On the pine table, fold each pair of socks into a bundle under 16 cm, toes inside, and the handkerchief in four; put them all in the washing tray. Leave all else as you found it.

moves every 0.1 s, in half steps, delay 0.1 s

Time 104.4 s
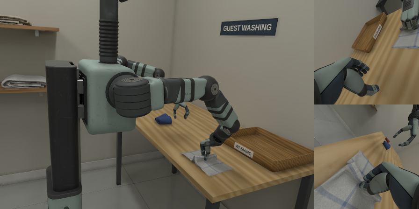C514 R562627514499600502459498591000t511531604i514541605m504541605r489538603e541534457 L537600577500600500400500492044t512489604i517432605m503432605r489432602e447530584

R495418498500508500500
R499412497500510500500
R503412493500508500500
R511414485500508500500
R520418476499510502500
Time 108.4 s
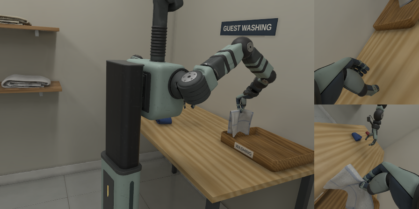C514 R616581564500600500461500592000t511531604i514542605m504541605r489538603e583498502 L558600637500600500403500474044t512489604i517432605m503432605r489432602e467530625

B522506510
B514504506
hold
hold
hold
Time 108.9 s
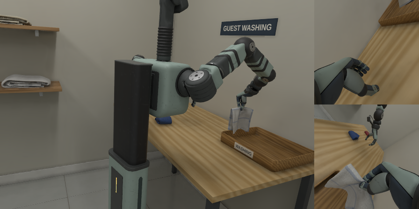C514 R619581574500600500459500591000t511531604i514542605m504541605r489538603e590498513 L560600646500600500404500471044t512489604i517432605m503432605r489432602e469530633

hold
hold
hold
hold
hold
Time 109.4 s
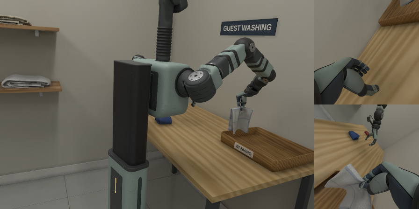C514 R619581574500600500459500591000t511531604i514542605m504541605r489538603e590498513 L560600646500600500404500471044t512489604i517432605m503432605r489432602e470530633

hold
R517514507
R534534518502500501500
R532566511508502503500
R522588491514502505500
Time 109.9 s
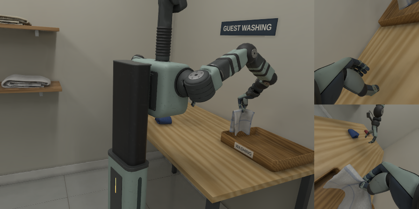C514 R623585576499600501459499591000t511531604i514542605m504541605r489538603e594504513 L559600646500600500404500471044t512489604i517432605m503432605r489432602e470530633

R522578454515500506500
R532556419515500506500
R536550407516500505500
R534558411515500506500
R532562419515500506500
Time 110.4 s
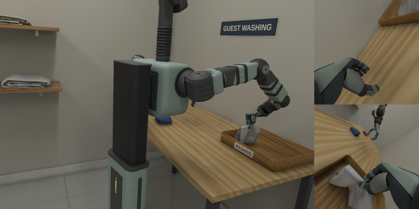C514 R632604561494599515460484590000t511530604i514541605m504541605r489538603e605519504 L560599645500600500404500471044t512489604i517432605m503432605r489432602e470530633

R529564430514500505500
R523562442511500506500
R518558451511500506500
R513550460509500504500
R511540466508500503500
